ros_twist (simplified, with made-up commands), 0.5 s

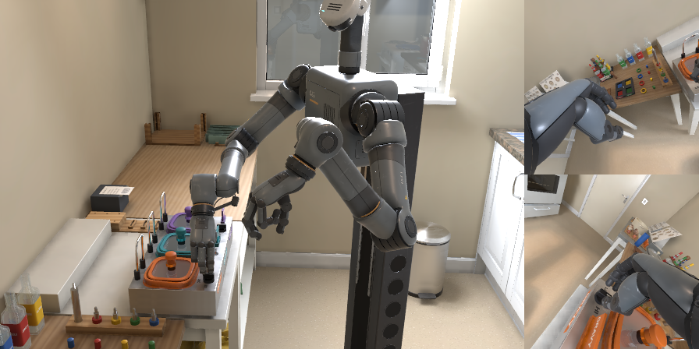R 514 135 991, 2 10 -100, 34 94 10, 20, tips 16 28 124, 25 65 124, 6 65 124, -13 40 67. L 455 437 1240, 0 -1 -100, -100 -1 0, 36, tips 17 -20 124, 26 -73 124, 6 -73 124, -13 -40 67. Base. Camera 819 1409 1767, -32 -88 -36, -94 34 1

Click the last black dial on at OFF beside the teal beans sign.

right_twist: {linear: {x: -0.049, y: -0.144, z: 0.117}, angular: {x: -0.02, y: 0.03, z: -0.56}}
right_gripper: {position: 0.039}
right_thumb: {thumb_x: 0.000, thumb_y: -0.012, thumb_z: 0.000}
right_index: {index_x: 0.001, index_y: 0.012, index_z: 0.000}
right_middle: {middle_x: 0.000, middle_y: 0.014, middle_z: 0.000}
right_ring: {ring_x: 0.000, ring_y: 0.000, ring_z: 0.000}
left_twist: {linear: {x: 0.000, y: 0.000, z: 0.000}, angular: {x: 0.00, y: 0.00, z: 0.00}}
left_gripper: {position: 0.037}
left_thumb: {thumb_x: 0.000, thumb_y: 0.000, thumb_z: 0.000}
left_index: {index_x: 0.000, index_y: 0.000, index_z: 0.000}
left_middle: {middle_x: 0.000, middle_y: 0.000, middle_z: 0.000}
left_ring: {ring_x: 0.000, ring_y: 0.000, ring_z: 0.000}
cmd_vel: {linear: {x: 0.000, y: 0.000}, angular: {z: 0.000}}
